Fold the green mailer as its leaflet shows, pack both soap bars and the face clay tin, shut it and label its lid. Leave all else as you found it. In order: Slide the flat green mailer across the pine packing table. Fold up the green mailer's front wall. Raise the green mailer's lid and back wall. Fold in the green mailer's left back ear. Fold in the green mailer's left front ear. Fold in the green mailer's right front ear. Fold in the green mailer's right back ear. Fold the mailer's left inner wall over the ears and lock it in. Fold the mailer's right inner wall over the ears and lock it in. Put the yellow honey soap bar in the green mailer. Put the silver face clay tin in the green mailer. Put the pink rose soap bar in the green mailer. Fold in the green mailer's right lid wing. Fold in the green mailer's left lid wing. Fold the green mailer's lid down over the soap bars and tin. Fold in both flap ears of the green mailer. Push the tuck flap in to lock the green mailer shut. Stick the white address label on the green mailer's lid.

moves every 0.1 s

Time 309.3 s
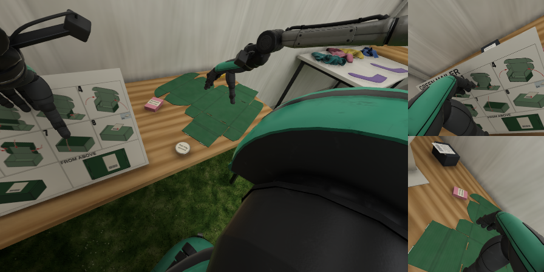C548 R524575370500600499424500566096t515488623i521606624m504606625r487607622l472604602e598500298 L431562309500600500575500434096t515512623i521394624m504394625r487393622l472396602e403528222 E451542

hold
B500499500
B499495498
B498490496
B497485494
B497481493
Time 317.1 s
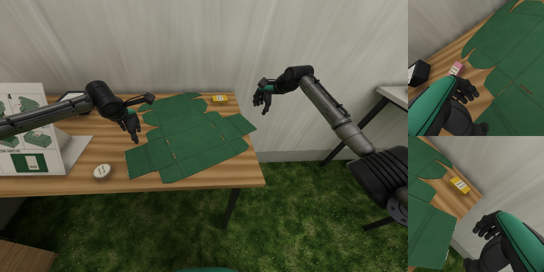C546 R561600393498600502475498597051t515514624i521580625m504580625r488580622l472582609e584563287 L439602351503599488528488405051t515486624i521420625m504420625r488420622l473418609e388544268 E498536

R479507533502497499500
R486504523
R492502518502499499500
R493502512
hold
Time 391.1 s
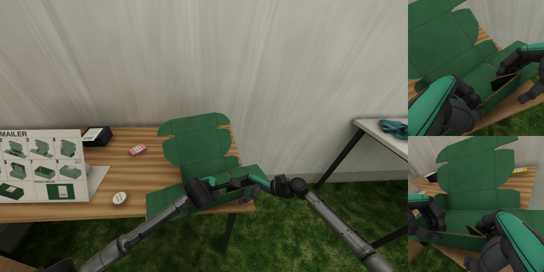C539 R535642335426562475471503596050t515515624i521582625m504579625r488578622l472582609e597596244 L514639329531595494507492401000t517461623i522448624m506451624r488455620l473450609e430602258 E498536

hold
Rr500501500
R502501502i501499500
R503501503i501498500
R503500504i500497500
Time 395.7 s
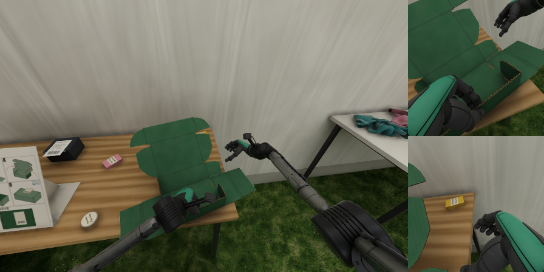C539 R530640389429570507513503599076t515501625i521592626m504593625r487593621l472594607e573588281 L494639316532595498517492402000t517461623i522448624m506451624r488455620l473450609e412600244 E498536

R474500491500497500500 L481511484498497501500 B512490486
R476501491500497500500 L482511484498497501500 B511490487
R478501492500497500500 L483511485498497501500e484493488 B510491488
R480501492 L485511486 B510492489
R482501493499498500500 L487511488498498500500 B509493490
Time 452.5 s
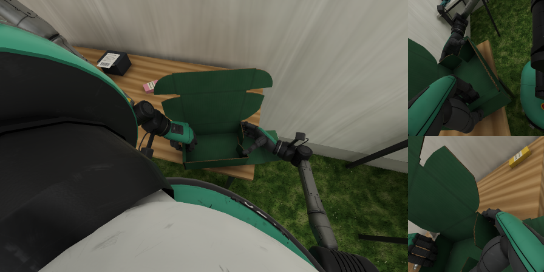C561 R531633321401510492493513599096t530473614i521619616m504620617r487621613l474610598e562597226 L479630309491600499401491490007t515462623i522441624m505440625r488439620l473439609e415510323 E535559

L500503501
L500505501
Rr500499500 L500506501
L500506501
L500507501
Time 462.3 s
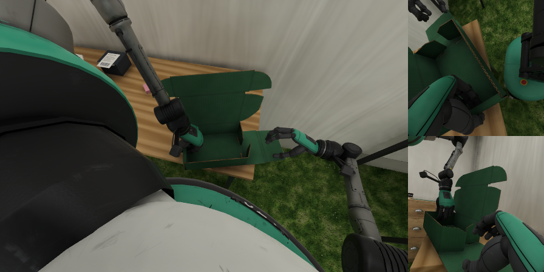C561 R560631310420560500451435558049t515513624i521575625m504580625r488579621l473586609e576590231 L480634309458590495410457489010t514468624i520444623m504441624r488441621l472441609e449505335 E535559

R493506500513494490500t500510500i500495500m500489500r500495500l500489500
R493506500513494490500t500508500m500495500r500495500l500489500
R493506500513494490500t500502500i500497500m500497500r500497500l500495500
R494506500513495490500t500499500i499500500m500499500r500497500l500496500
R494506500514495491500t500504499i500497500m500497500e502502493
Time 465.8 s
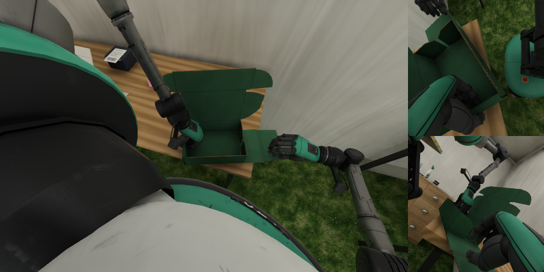C561 R563636306430567525437426521021t515529624i521565626m504565626r488566621l472568609e580590226 L480634314457590497410457495010t515468624i520444623m504441624r488441621l472441609e452502335 E535559

R498500503500504500500 L497506515500504502500 B498485518
R498500503500504500500 L497506515501504502500 B498484519
R498501503500504500500 L497506515501504502500 B498484519
R498500503500504500500 L497506515500503501500e503503501 B499484518
R498500503500503500500 L497506514500503501500e502504501 B499485517
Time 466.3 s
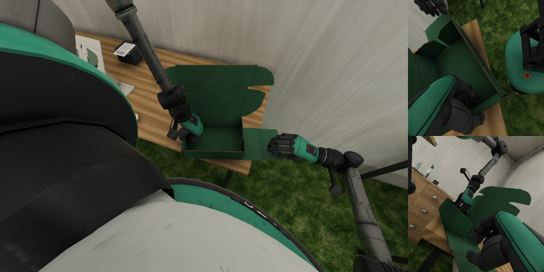C561 R562635308432567530438426526021t515529624i521565626m504565626r488566621l472568609e578592222 L479634321457590500410457501010t515468624i520444623m504441624r488441621l472441609e454500334 E535559

R498500503500503500500 L497506513500503501500e500504502 B498487516
R499500503500503500500 L498506512500503501500e502504502 B498489514
R499500502500503500500 L498505510500502501500e503504502 B499490512
R498501501 L497506508500502502500e503504502 B499492509
R499500502500501500500 L498506507e502504502 B499494506
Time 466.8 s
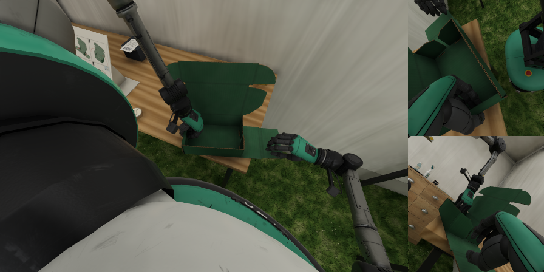C561 R561635308433567533440425528021t515529624i521565626m504565626r488566621l472568609e578593220 L479635326457590502410457505010t515468624i520444623m504441624r488441621l472441609e454500334 E535559

Le502504502 B500497504
hold
L497505502500500501500
L497505502
hold
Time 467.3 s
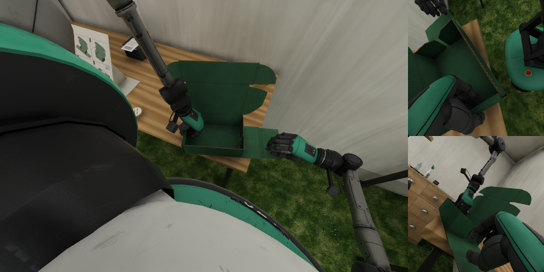C561 R561636309433567533440426528021t515529624i521565626m504565626r488566621l472568609e578593220 L480634326457590502410457505010t515468624i520444623m504441624r488441621l472441609e453500333 E535559

R500500501
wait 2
L500500501500500500500
Le496501500
Le489505501
Lt502482494r500502499e485507502
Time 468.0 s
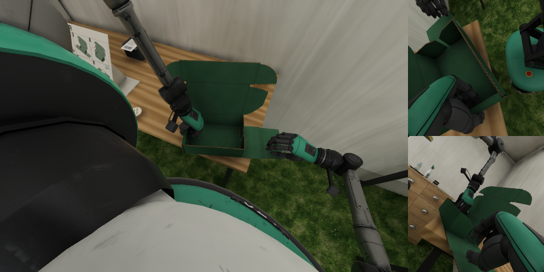C561 R561635308433567533440426528021t515529624i521565626m504565626r488566621l472568609e578593219 L480634326458591502409458505010t515467624i520443623m504440624r488440621l472441609e451501333 E535559

L499502501e480510502
Le474513501
Le467517499
Le461522497
Le459527495
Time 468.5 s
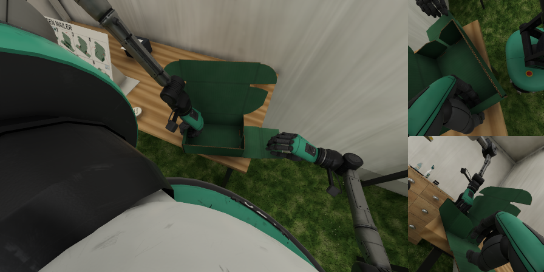C561 R561635308433567533440426528021t515529624i521565626m504565626r488566621l472568609e578593219 L480634326458591502409458506010t515467624i520443623m504441624r487441621l472441609e435508332 E535559

Le458532492
Le460535489
Le466533488
Re499501500 Le473530487
L498502500e482521490
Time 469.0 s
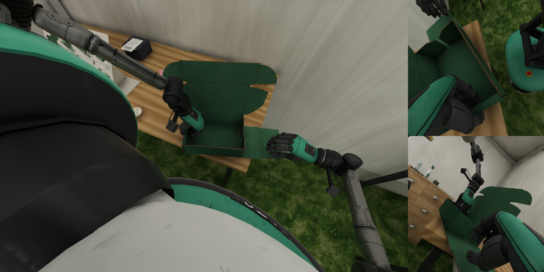C561 R561636308433567533440426529021t515529624i521565626m504565626r488566621l472568609e578593219 L480634326458591502409458506010t515467624i520443623m504440624r487441621l472441609e416524327 E535559

Le493509496
hold
hold
L498502501
L499502502i500506498m500504498 B500499501
R500500501500501500500 L499502503 B499498503
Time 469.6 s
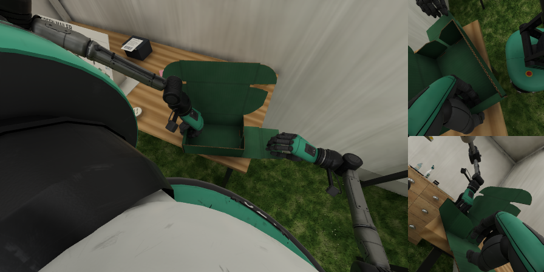C561 R561636308433567533440426529021t515529624i521565626m504565626r488566621l472568609e578593219 L480634326458591502409458506010t515467624i520443623m504440624r487441621l472441609e414527325 E535559

R500500502 L499502505 B499496505
R499500502500501500500 L499502506500501501500 B499494506
R499500502500501500500 L499502507500502501500 B499493508
R500500502500502500500 L499502508501502501500 B498492509
R499500503500503500500 L499502510501502501500 B497490511
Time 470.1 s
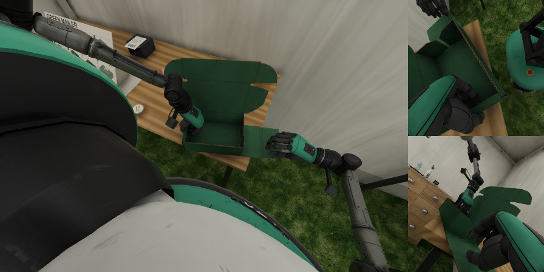C561 R561636310434567535440426530021t515529624i521565626m504565626r488566621l472568609e577594219 L480634329459591503409458508010t515467624i520443623m504440624r487441621l472441609e414526326 E535559

R499500503500503500500 L499502511500502502500 B497488512
R499500503500503500500 L500502511500503502500 B497487514
R499499503500503500500 L500502512500503501500 B497487515
R499500504500503500500 L501502513501503501500 B497486516
R499500504500503500500 L500502513501503501500 B497485517
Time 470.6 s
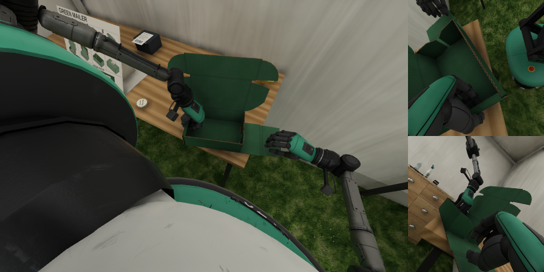C561 R561636312436567538442426534021t515529624i521565626m504565626r488566621l472568609e575595218 L481634336458591506410458513010t515467624i520443623m504440624r487441621l472441609e417525329 E535559

R499500505500503500500 L500502514500503501500 B497484517
R499500505500503500500 L501502515500503501500 B497484518
R499500505500504500500 L502502515501504501500 B496484518
R499500505500504500500 L502502516501504501500 B496483519
R499499505500504500500 L502501515500504502500 B496483519
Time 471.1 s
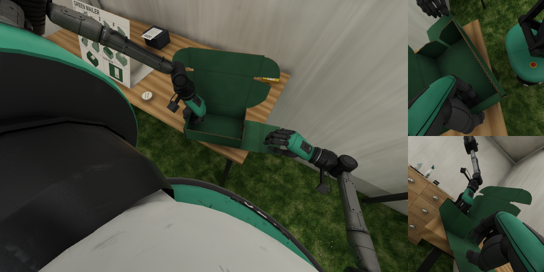C561 R560636314439567542444426537021t515529624i521565626m504565626r488566621l472568609e574595217 L482634344459591508411458518010t515467624i520443623m504440624r487441621l472441609e421524331 E535559

R499499504500503500500 L502502515500503502500e513495507 B497483519
R500500505500503500500 L503502515501503501500e515494507 B497484518
R499500505500504500500 L503501515501504501500e513494507 B497484518
R499501505500504500500 L503501515500504501500e514495506 B496485517
R499501504500503500500 L503501514500503501500e515496505 B496485516
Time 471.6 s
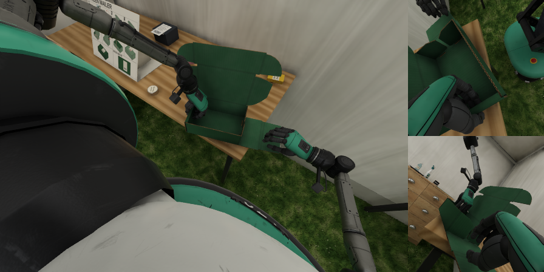C561 R560636317442567546447426541021t515529624i521565626m504565626r488566621l472568609e572596216 L484634351459591510413458524010t515467624i520443623m504440624r487441621l472441609e427522333 E535559

R500499504501503500500 L502502513501503501500e514495505 B497486516
R499499504500503500500 L502501512501503501500e513495504 B497487515
R499500504500503500500 L502501511e512496504 B497488513
R499501503 L502501510501502501500e513496504 B498489512
R500500503500502500500 L502501509501502501500e513497504 B498490511
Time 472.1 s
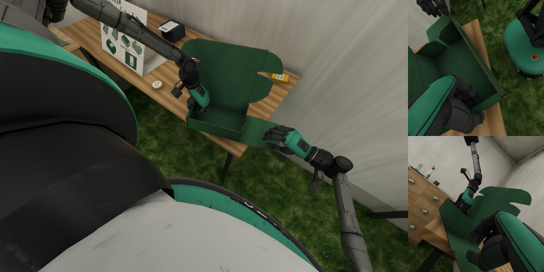C561 R560636319444567549449425543021t515529624i521565626m504565626r488566621l472568609e571597216 L486634356460591513414458528010t515467624i520443623m504440624r487441621l472441609e432520335 E535559

R500500503500502500500 L502501508500502501500e511497503 B498492509
R500500502 L501501506e510498503 B498493507
R500500501500501500500 L501501504501501501500 B499495506
L501501503 B499496504
B500498502
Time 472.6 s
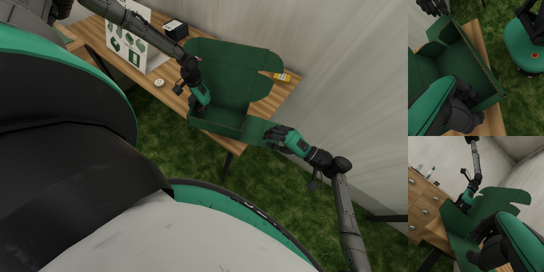C561 R560636319445567550450425544021t515529624i521565626m504565626r488566621l472568609e571597216 L486634359460591514414458530010t515467624i520443623m504440624r487441621l472441609e435520335 E535559

L500501501
R500499501
hold
L500501501
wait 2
L500499500500500500500
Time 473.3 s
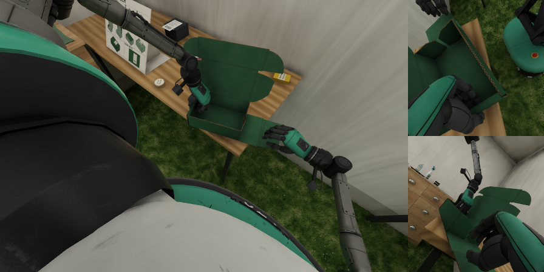C561 R560636320445567550450425544021t515529624i521565626m504565626r488566621l472568609e571597216 L486634359460591514414458530010t515467624i520443623m504440624r487441621l472441609e436520335 E535559

R500499500e501504498 Le500499500
Re502510496 Le499501500
R500499500e502515494 Lt502483494i500508497r500501500e497504499
Re503519494 Le494507498
Re504520493 Le493508498
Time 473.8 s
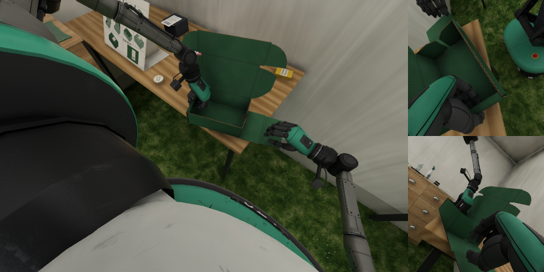C562 R559630318445567550450426544021t515529624i521565626m504565626r488566621l472568609e571597212 L486629358461591514414459530010t515467624i521443623m504440624r487441621l472441609e432516334 E535559

R500500500e504521493 Le492509498
Re504519495 Le493509498
R500500500e503516496 Le494508498
Re503512497 L500500500e497506499
R501501500 Le500503500
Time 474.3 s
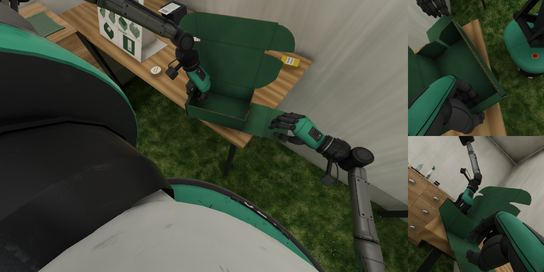C563 R557621316445567550450426544021t515529624i521565626m504565626r488566621l472568609e571597207 L484620355461591514414459530010t515467624i521443623m504441624r487441621l472441609e426512330 E535559

R500500500
hold
hold
R500501500
hold
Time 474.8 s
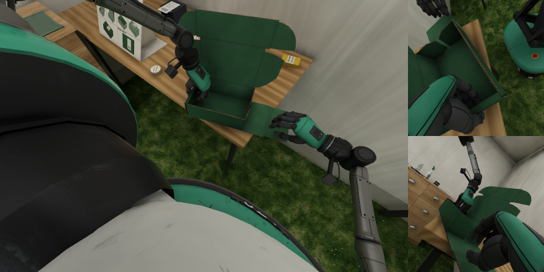C563 R557621316444567550450425544021t515529624i521565626m504565626r488566621l472568609e571597207 L484620355461591513414459530010t515467624i521443623m504440624r487441621l472441609e426512329 E535559

L499500501500499500500t501490497i500504499m500502499
L499499501499498497500t500499500i500501500m500501500r500501500
L498497501498498493500t500501500i500499500m500499500r500499500l500499500
L497496502498497491500t500501500i500498500m500498500r500498500l500498500
L496496502498496490500t500501500i500497500m500497500r500497500l500497500
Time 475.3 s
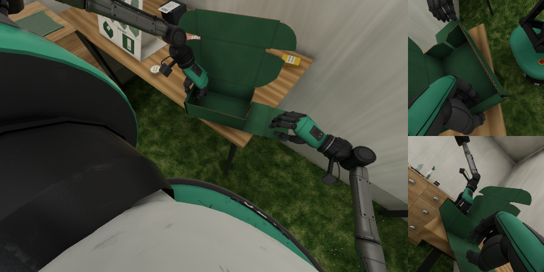C563 R557621316444567550450425544021t515529624i521565626m504565626r488566621l472568609e571597207 L483619355470595509409469528014t515469624i521441623m504439624r487439621l472440609e420515327 E535559

L497496502498496490500t500502500i500497500m500497500r500497500l500497500
L497496501497497490500t500508500i500492501m500492500r500491500l500490500
L497496501497497490500i500492502m500493501l500488500
L496495501497496490500i500493502m500494501r500494500
L496492501498496491500
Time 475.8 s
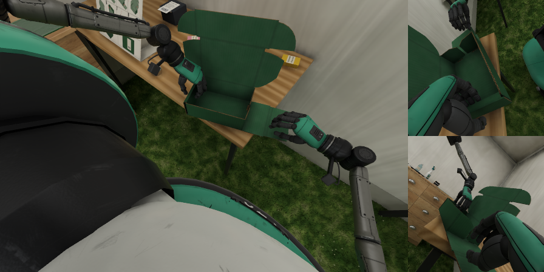C563 R557621316444567550450425544021t515529624i521565626m504565626r488566621l472568609e571597207 L482616356488599503403488522031t514476624i521431625m504430625r487430622l472427609e409523321 E535559

L497484500498497494500i500498500r500499500
L497473497498498497500
L499471494498496498500t501498500i500501500r500502500l500503500
L503480491497490499500t501491499i500505500m501502500
L507491490496486499500t500499500i500501500m501500500r500502500
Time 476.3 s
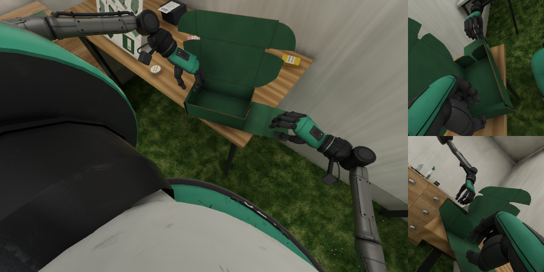C563 R557621316444567550450425544021t515529624i521565626m504565626r488566621l472568609e571597207 L483605353493600498401494512025t515472624i521433625m504430625r487431622l472429609e399532312 E535559

L509497489495483499500t501491498i500504499m500503499
L511499489494482498500t500503501i500499500m500502500
L511500488494482498500
R503501498 L510500488494482498500
R508503493501501501500 L510500488494481499500
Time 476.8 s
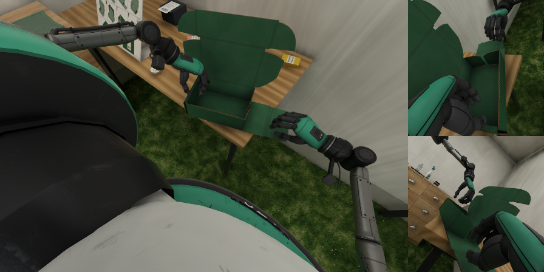C563 R558621315444567550450425544021t515529624i521565626m504565626r488566621l472568609e572597207 L488605347499599486402496480027t515474625i521432625m504432625r487431622l472430609e396538307 E535559

R518507486502501503500 L510500488494481498500
R531512477504501505500 L510501488495482498500
R538514472505501506500 L510501488495482498500
R538514472505501506500 L510500488494482499500
R530511478504500505500 L510500488494481498500
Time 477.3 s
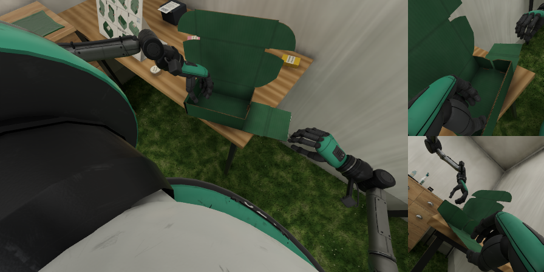C563 R573626304441558555457419539021t515529624i521565626m504565626r488566621l472568609e573597203 L493605341506597478412495452027t515474625i521432625m504432625r487431622l472430609e394541303 E535559

R516507488 L510500488494481498500e499500498
R505503496 L510500488494482498500
R501500500 L509500488494482499500
L509500488494482499500
L509500489495484498500
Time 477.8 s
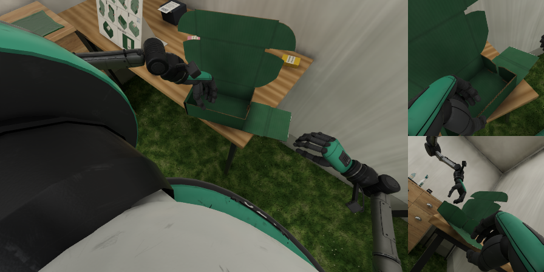C563 R577628301439556556459417538021t515529624i521565626m504565626r488566621l472568609e575596204 L499605334518594472435490425027t515474625i521432625m504432625r487431622l472430609e394542303 E535559

L507500492497488498500
hold
L500500499499498500500
hold
hold
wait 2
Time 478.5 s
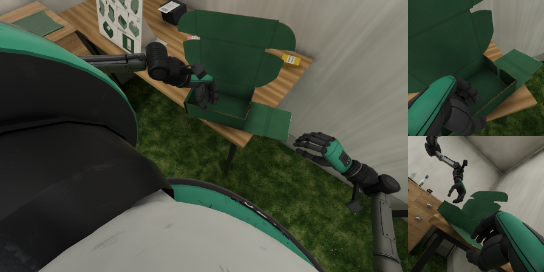C563 R577628301439556556459417538021t515529624i521565626m504565626r488566621l472568609e575596204 L500605332522593471441489420027t515474625i521432625m504432625r487431622l472430609e394542303 E535559

R501500499 L500500499
hold
R500499499
hold
hold
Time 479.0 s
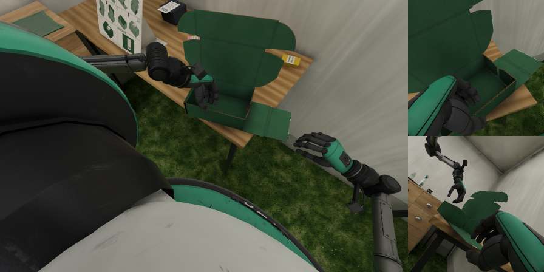C563 R577628301439556556459417538021t515529624i521565626m504565626r488566621l472568609e575596204 L500605332522593471441489420027t515474625i521432625m504432625r487431622l472430609e394542303 E535559

L505509499t500497500i500502500m500502500r500502500l500503500
L509519500t500494500i500504500m500504500r500505500l500505500
L509524501i500505500m500505500l500505500e528451540
L507524500t500495500i500505500m500505500r500505500l500506500e531457537
L505517498t500495500i500505500m500505500r500505500l500506500
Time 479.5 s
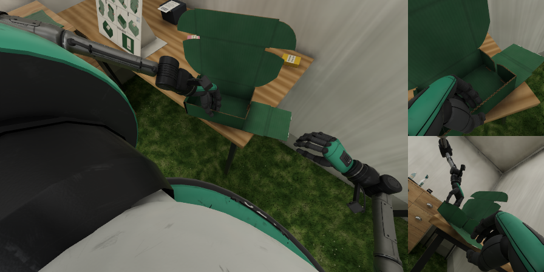C564 R577627301439556556459417538021t515529624i521565626m504565626r488566621l472568609e575596203 L503615331521593471441489420015t515468625i521438625m504438625r487437622l472437609e404525317 E535559

L503507498t500495500i500505500m500505500r500505500l501506500
Lt500495500i500505500m500505500r500505500l501506500
Lt500495500i500505500m500505500r500505500l500506500
R500500500 Lt500495500i500501500m500505500r500505500l500506500
Lt500494500i500499500m500505500r500505500
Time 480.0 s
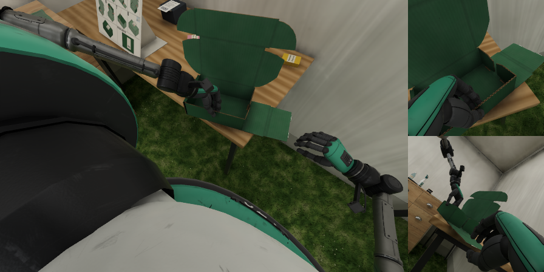C563 R577627301439556556459417538021t515529624i521565626m504565626r488566621l472568609e575596203 L504615331522593471441489420002t515462625i521443626m504445625r487445622l472446610e407524319 E535559

Lt500492497i500505498m500501499r500506500l500503500
Lt502479490i499513495m500504497
Lt504467482i499520492m500508495
Lt504465479i498522490m501510494
Lt503466480m501509495
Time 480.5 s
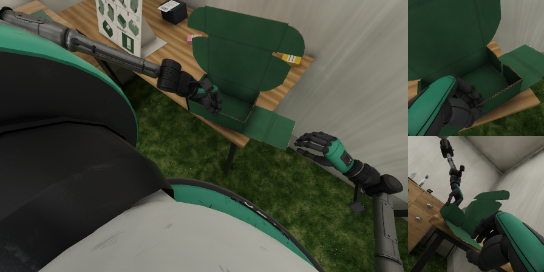C564 R577627301439556556459417538021t515529624i521565626m504565626r488566621l472568609e575596203 L504615331522593472442489420000t518458624i525445625m505447624r487448623l472448610e406524319 E535559

Lt502465480i493519491r502506497
Lr502508496
L499503500
L499506500
L500507500
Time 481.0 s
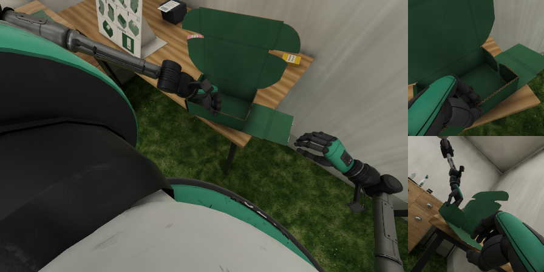C563 R577627301439556556459417538021t515529624i521565626m504565626r488566621l472568609e575596203 L504616332522593472441490420000t517458624i521445625m505447624r488450621l472448610e407524319 E535559

L500508500
L499508500
Lt503465480m500508497r501504498
hold
hold
R501512504e502496509
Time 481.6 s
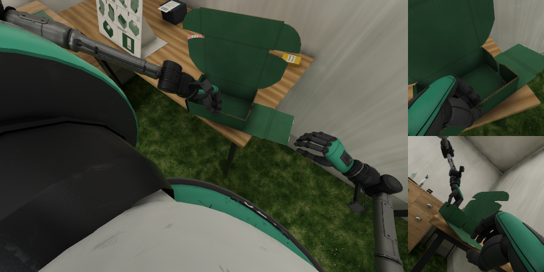C563 R577628301439556556459417538021t515529624i521565626m504565626r488566621l472568609e575596204 L505616332523593472441490420000t517458624i521445625m504448624r488450621l472448610e408524320 E535559

R502523507500499500500
R502529509 L498507499
R500530509499498500500
R494523511 L498508499
R488513513
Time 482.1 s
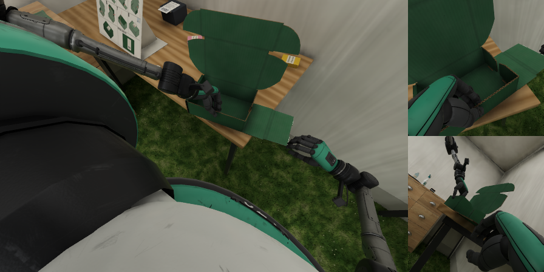C563 R576642306438556555458417537021t515529624i521565626m504565626r488566621l472568609e577593217 L505617332523593472441490420000t517458624i521445625m504448624r488450621l472448610e408524321 E535559

R485505514500500500500
R486498513 L498507499
R490489509
R494480505m500501500
R498472503499500499500 L497507499
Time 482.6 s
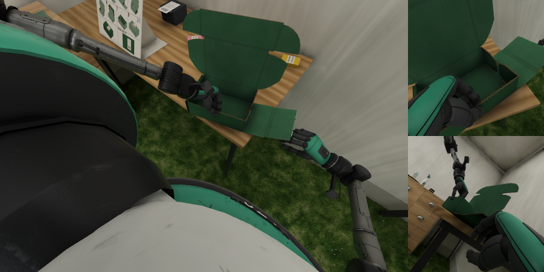C563 R571636310438556555458417537021t515529624i521565626m504564626r488566621l472568609e574595217 L505617332523593472441490420000t517458624i521445625m504448624r488450621l472448610e408524321 E535559

R498468503499499499500
R496466506499498499500
R494466509499497498500t500498500i500502500m500504500r500502500l500502500e507498495
R491467512498495497500t500496500i500504500m500506500r500504500l500504500 L497508499
R490468514498495497500m500506500
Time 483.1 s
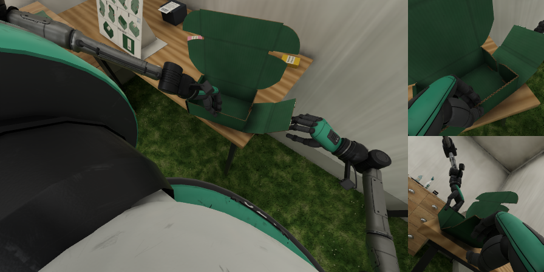C563 R567619314437560549453420537027t515526624i521568626m504568625r488568621l472570609e575595212 L505617332523593472441490420000t517458624i521445625m504448624r488450621l472448610e408524321 E535559

R487470517497494496500m500505500
R484472519497493496500t500498500i500502500m500504500r500502500l500502500
R482474520497494496500t500496500i500504500m500507500r500504500l500504500
R480477520497494496500t500497500i500502500m500505500r500502500l500502500
R477480520497494496500t500493500i500506500m500509499r500506500l500506500
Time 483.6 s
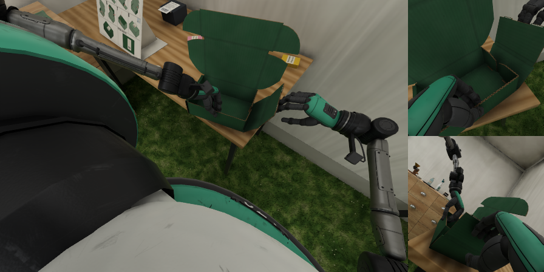C563 R558606323437567538443426535036t515522624i521572626m504575625r488572621l472574609e578592220 L505617332523593472441490420000t517458624i521445625m504448624r488450621l472448610e408524321 E535559

R476483520498495496500i500505500m499508500
R476487518499496497500e502492518
R478490516499496497500e507490515
R487494510m500501500e507493509
R495498504
